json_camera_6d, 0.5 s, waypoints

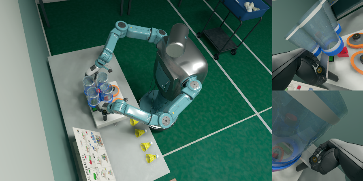R -313 -80 1322, -14 51 85, -90 29 -33, 18, tips 12 28 124, 26 64 125, 4 59 123. L -206 135 1208, -14 51 85, 90 43 -11, 42, tips 15 -19 125, 21 -75 126, 4 -75 126. Base. Camera 1330, 13 -51 -85
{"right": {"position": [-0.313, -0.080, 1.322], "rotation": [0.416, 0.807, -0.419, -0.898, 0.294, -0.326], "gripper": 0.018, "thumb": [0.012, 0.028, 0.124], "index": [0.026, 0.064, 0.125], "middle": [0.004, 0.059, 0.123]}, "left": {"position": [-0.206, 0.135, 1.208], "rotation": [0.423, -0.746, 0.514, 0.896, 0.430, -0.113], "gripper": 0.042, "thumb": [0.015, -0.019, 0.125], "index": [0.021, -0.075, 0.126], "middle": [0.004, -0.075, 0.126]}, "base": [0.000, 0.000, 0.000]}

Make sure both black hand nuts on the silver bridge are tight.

{"right": {"position": [-0.311, -0.076, 1.319], "rotation": [0.412, 0.807, -0.424, -0.901, 0.290, -0.323], "gripper": 0.003, "thumb": [0.030, 0.062, 0.109], "index": [0.020, 0.037, 0.113], "middle": [0.005, 0.055, 0.121]}, "left": {"position": [-0.207, 0.138, 1.207], "rotation": [0.197, -0.826, 0.528, 0.971, 0.239, 0.013], "gripper": 0.042, "thumb": [0.015, -0.019, 0.125], "index": [0.021, -0.076, 0.125], "middle": [0.004, -0.075, 0.126]}, "base": [0.000, 0.000, 0.000]}
